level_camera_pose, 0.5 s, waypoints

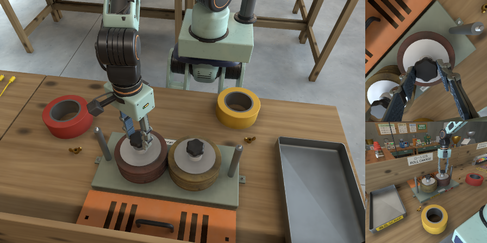R -114 565 407, 0 100 -1, -80 0 61, 47. Base. Camera 729, 1 77 63, 100 -1 0
R471641352500600499420500561047 B500500500

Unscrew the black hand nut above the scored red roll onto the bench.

R472635353500600499421500561036
